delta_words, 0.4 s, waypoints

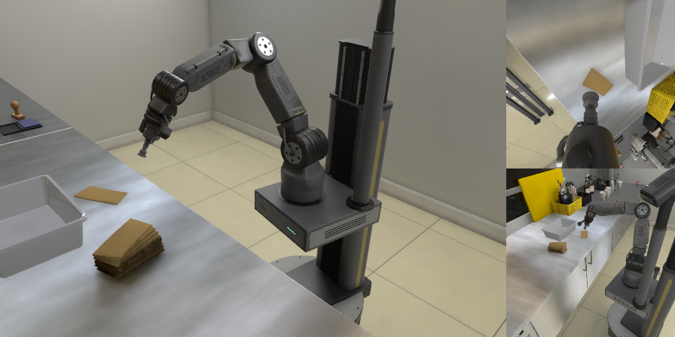R -298 485 1027, -43 88 -18, -68 -46 -57, 40. Base. Camera 630, 0 45 89, 100 0 0

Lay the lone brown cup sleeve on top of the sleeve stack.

R left 111 down 70 away 40 tipnear 3 cw 18 tipright 6 B500500500
